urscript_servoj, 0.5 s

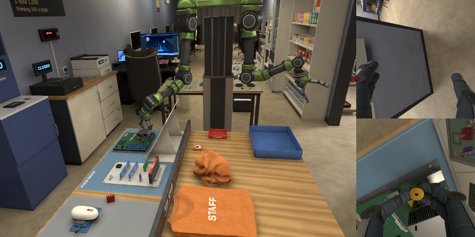R joints 34 3 77 -41 -74 -92, 373 -503 872, 0 0 -100, 37 93 0, 12, tips 0 -15 143, 12 15 146, -12 13 145. L joints 66 -6 123 0 -106 -1, 265 634 1123, 32 71 -62, -25 -56 -78, 126, tips 0 75 145, 12 -74 147, -12 -74 147. Torso joints 828. Base. Camera 1871 37 1624, -90 -18 -39, -17 98 -5
servoj([0.5963, 0.0446, 1.3371, -0.7135, -1.2842, -1.6123]) # right
rq_move(231) # right
set_thumb([0.000, -0.015, 0.143]) # right
set_index([0.012, 0.015, 0.146]) # right
set_middle([-0.012, 0.013, 0.145]) # right
servoj([1.1602, -0.1021, 2.1499, 0.0062, -1.8431, -0.0121]) # left
rq_move(0) # left
set_thumb([0.000, 0.075, 0.145]) # left
set_index([0.012, -0.074, 0.147]) # left
set_middle([-0.012, -0.074, 0.147]) # left
set_torso([0.828])
set_base([0.000, 0.000, 0.0000])

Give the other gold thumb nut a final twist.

servoj([0.6116, 0.0011, 1.3883, -0.6855, -1.1336, -1.8195]) # right
rq_move(218) # right
set_thumb([0.000, -0.019, 0.143]) # right
set_index([0.012, 0.019, 0.145]) # right
set_middle([-0.012, 0.016, 0.146]) # right
set_base([0.000, 0.000, 0.0002])
